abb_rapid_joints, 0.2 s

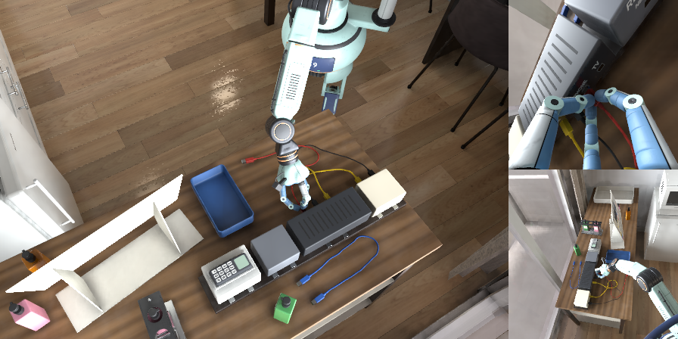R joints 2 52 77 67 30 73, 705 88 53, 48 44 -76, -48 -59 -65, 5, tips 0 -6 141, 13 4 144, -12 3 144. Torso joints 280. Base. Camera 1275 105 1190, -49 -14 -86, -28 96 0
MoveAbsJ [2.0,51.7,76.5,67.4,29.9,72.6], vmax, fine, tool0;
g_MoveTo 4.7;
Set_thumb [0.0,-5.9,140.7];
Set_index [12.6,4.1,144.2];
Set_middle [-11.5,2.6,144.3];
Set_torso [280.0];
Set_base [0.0,0.0,0.0];

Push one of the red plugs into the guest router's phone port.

MoveAbsJ [1.7,52.4,75.4,66.5,29.8,73.7], vmax, fine, tool0;
g_MoveTo 0.0;
Set_thumb [0.0,-1.6,138.3];
Set_index [-7.3,-3.1,132.2];
Set_middle [7.8,-4.7,132.8];
Set_base [0.1,0.1,0.0];
